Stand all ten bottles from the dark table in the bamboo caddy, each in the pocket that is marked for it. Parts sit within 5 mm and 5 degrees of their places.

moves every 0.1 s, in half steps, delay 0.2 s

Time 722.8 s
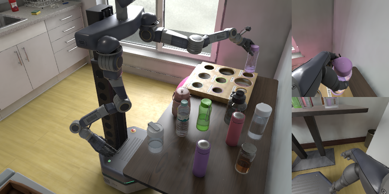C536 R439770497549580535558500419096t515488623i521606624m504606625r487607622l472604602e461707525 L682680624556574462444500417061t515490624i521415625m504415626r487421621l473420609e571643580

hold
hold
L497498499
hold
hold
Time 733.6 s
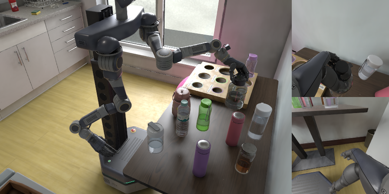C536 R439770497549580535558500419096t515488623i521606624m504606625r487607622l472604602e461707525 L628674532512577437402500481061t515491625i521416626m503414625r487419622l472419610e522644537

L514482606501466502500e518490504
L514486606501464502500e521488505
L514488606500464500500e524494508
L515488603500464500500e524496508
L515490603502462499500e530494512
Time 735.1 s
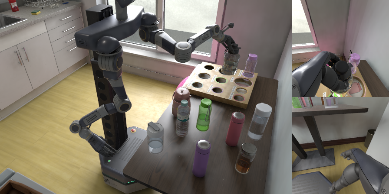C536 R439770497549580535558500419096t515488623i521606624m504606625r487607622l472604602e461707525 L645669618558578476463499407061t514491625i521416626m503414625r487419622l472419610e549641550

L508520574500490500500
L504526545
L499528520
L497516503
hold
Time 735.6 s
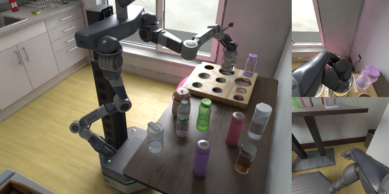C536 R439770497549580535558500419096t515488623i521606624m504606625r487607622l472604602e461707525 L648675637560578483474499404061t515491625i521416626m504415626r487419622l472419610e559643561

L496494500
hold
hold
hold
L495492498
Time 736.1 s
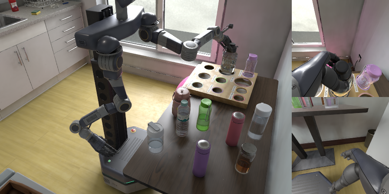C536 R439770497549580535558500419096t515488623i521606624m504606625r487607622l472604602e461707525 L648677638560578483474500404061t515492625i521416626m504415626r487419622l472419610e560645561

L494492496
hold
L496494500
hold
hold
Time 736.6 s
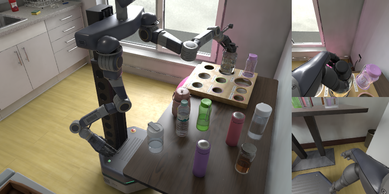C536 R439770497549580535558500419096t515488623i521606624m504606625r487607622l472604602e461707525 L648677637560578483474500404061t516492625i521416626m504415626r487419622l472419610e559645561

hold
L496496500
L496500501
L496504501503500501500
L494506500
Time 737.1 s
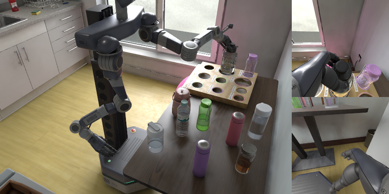C536 R439770497549580535558500419096t515488623i521606624m504606625r487607622l472604602e461707525 L648677637560578483474500404061t516492625i521416626m504415626r487419622l472419610e559645561

L496504500502500499500
L496504500502500499500t502464493
L497504499
L497506499
L496506500
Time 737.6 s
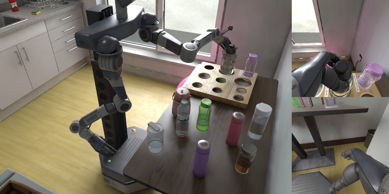C536 R439770497549580535558500419096t515488623i521606624m504606625r487607622l472604602e461707525 L648680637560579485474501404061t516492625i521416626m504415626r487419622l472419610e559647561

L496504500e500500500
L496504500e499498498
L496504500e500500500
L496504500
L496504500
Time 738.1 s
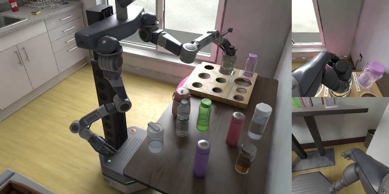C536 R439770497549580535558500419096t515488623i521606624m504606625r487607622l472604602e461707525 L648683637560579485474501404061t515492625i521416626m504415626r487419622l472419610e558648561

L496506500
L496506501
L496504501
L496504501
L496504500
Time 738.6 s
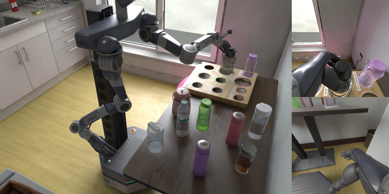C536 R439770497549580535558500419096t515488623i521606624m504606625r487607622l472604602e461707525 L648686637560579485474501404061t515492625i521416626m504415626r487419622l472419610e558650561

L496504500
L497504499
L497506499
L496504501
hold
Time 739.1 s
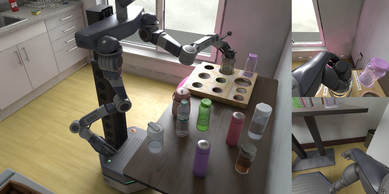C536 R439770497549580535558500419096t515488623i521606624m504606625r487607622l472604602e461707525 L648689637560579485474501404061t515492625i521416626m504415626r487419622l472419610e558651561

hold
Lt500464493r500505499
hold
L497500499t500479498i500511499m501506499r500503500
L496498500t500498500i500501500m500501500r501500500
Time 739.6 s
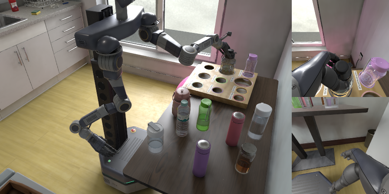C536 R439770497549580535558500419096t515488623i521606624m504606625r487607622l472604602e461707525 L648689637560579485474501404061t516492625i521416626m504415626r487420622l472419610e558652561

L496496500t500501500i500499500m500499500r500498500l500498500
L494494500t500502500i500498500m500497500r500497500l500497500
L490488502t500503500i500497500m500496500r500496500l500497500
L482480504t500507500i500493500m500493500r500490500l500491499
L472468506t500513499i500488500m500487499r500485500l500486497
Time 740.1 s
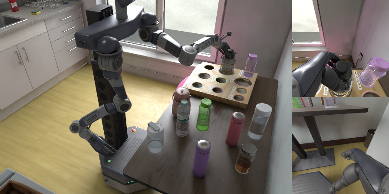C536 R439770497549580535558500419096t515488623i521606624m504606625r487607622l472604602e461707525 L647689637560579485474501404067t516494625i521413625m504412626r487417622l472417610e558652561

L462454508t499510500m500491500r500486500l501488496e494476485
L454444498500502500500l500492496e490468480
L450440476500506500500m500499500
L455446448499514498500t500499500
L469462422497522499500
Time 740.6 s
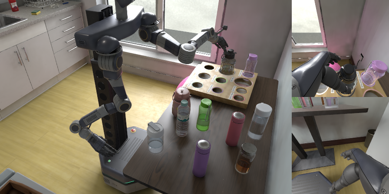C536 R439770497549580535558500419096t515488623i521606624m504606625r487607622l472604602e461707525 L638677637560579484473501404091t515507625i521401625m504401626r487400622l473404607e556647558

L485480403497526499500t500496500i500504500m500504500r500503500l500499500e452488458
L500494396497528499500t500497501i500502501m500501500e452494462
L508506395497526499500t500486502i500508501m500504500e451504467
L512512395497524499500t500498500i500501500m500501500e457510476
L513516397497524499500t500487501i500507501m500504500e457512477
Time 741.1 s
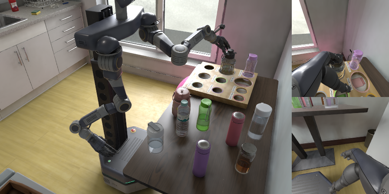C536 R439770497549580535558500419096t515488623i521606624m504606625r487607622l472604602e461707525 L633671613556577470453501412086t515503625i521403626m504402626r487403622l472403606e544644547

L515516398499520498500t501478499i500511501m500507500e461510482
L514516412500516500500t500504499i500498499m500501500e463504482
L509512433500510500500t500513498m500498500e478504491
L505506457500506500500e485506495
L503502484m500498500e495502498
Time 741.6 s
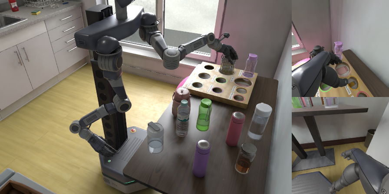C536 R439770497549580535558500419096t515488623i521606624m504606625r487607622l472604602e461707525 L637675586550577460437500422065t515489626i521411627m504407626r487403622l472403606e532646541

L499500498i500499500
hold
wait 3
L501500504
hold
hold
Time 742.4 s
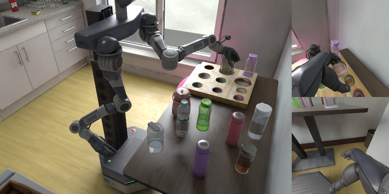C536 R439770497549580535558500419096t515488623i521606624m504606625r487607622l472604602e461707525 L637676582549577459436500423083t515502624i521404626m504405626r487403622l472403606e530646540

hold
B500497499
B501488494
B503475486
B505462479
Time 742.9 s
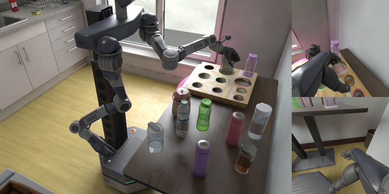C536 R439770497549580535558500419096t515488623i521606624m504606625r487607622l472604602e461707524 L638676582549577459436500423083t515502624i521404626m504405626r487403622l472403606e531647540

B505451473
B506444469
B506440468
B506441468
B505446470
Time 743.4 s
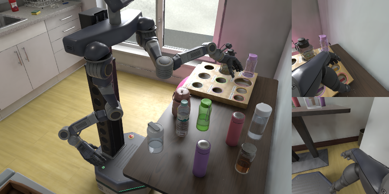C536 R424770478552580531551500414096t515488623i521606624m504606625r487607622l472604602e449708504 L630676546546577455430500429083t515502624i521404626m504405626r487403622l472403606e519646514

B504453474
B503463480
B503476487
L503502507498500501500 B502490494
hold
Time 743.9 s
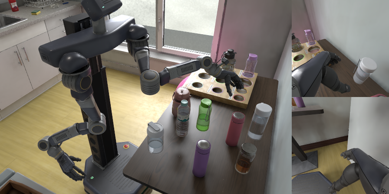C536 R403770457555580526542500409096t515488623i521606624m504606625r487607622l472604602e431707480 L614676503541577451423501436083t515502624i521404626m504405626r487403622l472403606e502647482

hold
hold
hold
hold
L498498501
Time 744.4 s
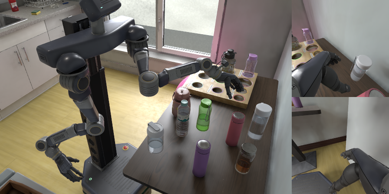C536 R402770456555580525541500409096t515488623i521606624m504606625r487607622l472604602e429707478 L614676501540577450422500437083t515502624i521404626m504405626r487403622l472403606e501646480

hold
hold
L499498481500502500500
L500494455500506500500
L501492429500510500500
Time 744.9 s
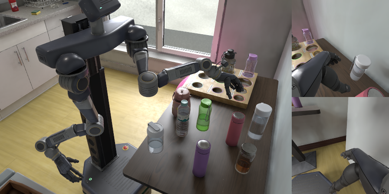C536 R402770455555580525541500409096t515488623i521606624m504606625r487607622l472604602e429707478 L613676499540577450422500437083t515502624i521404626m504405626r487403622l472403606e500646479

L504492413500512500500
L504492402500516500500e488490496
L504492401499520498500e495490498
L504494401497522499500e502492499
L501494399498522501500e509496501
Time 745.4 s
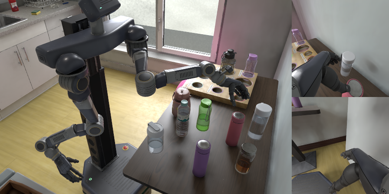C536 R402770455555580525541500409096t515488623i521606624m504606625r487607622l472604602e429708478 L614674479535577447416500445083t515502624i521404626m504405626r487403622l472403606e497645478

L497500401498524501500e509496501
L493506402499524498500e509498501
L483518415499522498500
L472530431500518500500
L469534458498512501500
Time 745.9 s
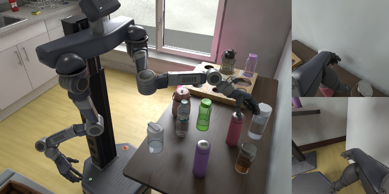C536 R402770455555580525541500409096t515488623i521606624m504606625r487607622l472604602e429708478 L613674451523577440406500465083t515502624i521404626m504405626r487403622l472403606e499643479

L471530481498508501500
L483518496
hold
hold
L503514490
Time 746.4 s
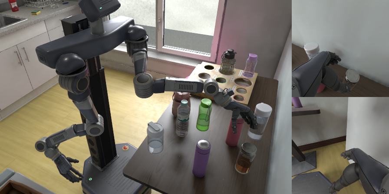C536 R402770455555580525541500409096t515488623i521606624m504606625r487607622l472604602e429708478 L606682440516576437403500475083t515502624i521404626m504405626r487403622l472403606e495648479

L504530475
L508546463
L511552455e525520510
L509548462e525518510
L506538470499500498500t500496500i500504500m500504500r500503500l500502501e522512507
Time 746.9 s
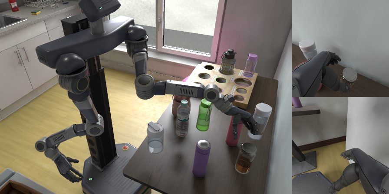C536 R402770455555580525541500409096t515488623i521606624m504606625r487607622l472604602e429708478 L607688435516576438403500475083t515502624i521404626m504405626r487403622l472403606e498651480

L506526481t500488500i500511500m500512500r500511500l500508503e517510506
L503516486i500511500l500509503e515512507
Lt500489500i500511500m500512500r500511500l500510502
L498502501t500490500i500511500m500512500r500511500l500513500
Lt500490500i500511500m500509500r500512500l500512500
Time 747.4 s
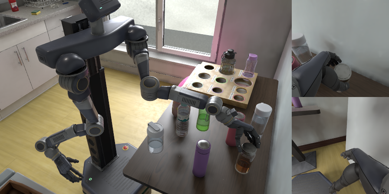C536 R402770455555580525541500409096t515488623i521606624m504606625r487607622l472604602e429707478 L610698427516576438403500475064t515493625i521414626m504414626r487412622l472410609e503654482

Lt500497500i500501500m500500499r500505500l500504500
Lt500488499i500502500m500501499
Lt501480497i499506499m500503498
Lt500480498i499509499m500506499
Lt501480497i499513498m500509498r500502500l500502500
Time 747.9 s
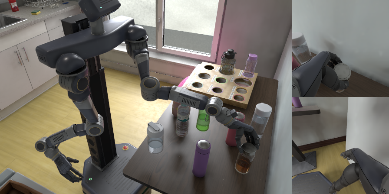C536 R402770455555580525541500409096t515488623i521606624m504606625r487607622l472604602e429707478 L610698426517576437403500475057t516490625i521418626m504418626r487423622l472422609e503655482

hold
Lt500480497
Li500512499
Lm501508499r500503499
L501488502
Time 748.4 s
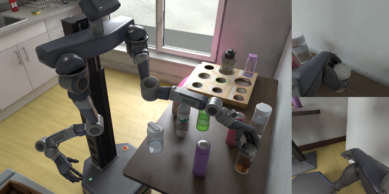C536 R402770455555580525541500409096t515488623i521606624m504606625r487607622l472604602e429707478 L609698426516576437403500475055t516488624i521419625m503418625r487424622l472423610e503655482

L501472502
L505444507
L507416514
L516398526500500500500e509444490
L525396540500498500500e519442493
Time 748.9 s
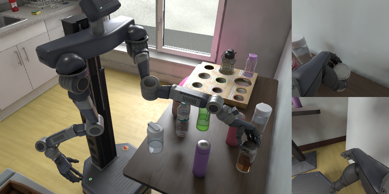C536 R402770455555580525541500409096t515488623i521606624m504606625r487607622l472604602e429707478 L610693427516576438403500475055t514488624i521419625m504418626r487425621l472423610e503652481

L534400551500494500500e525450499
L536406557500490500500e527456503
L535410560500486500500e527458505
L533412565500484500500t503479497m500509498e526456505
L531416572500484500500e522460509
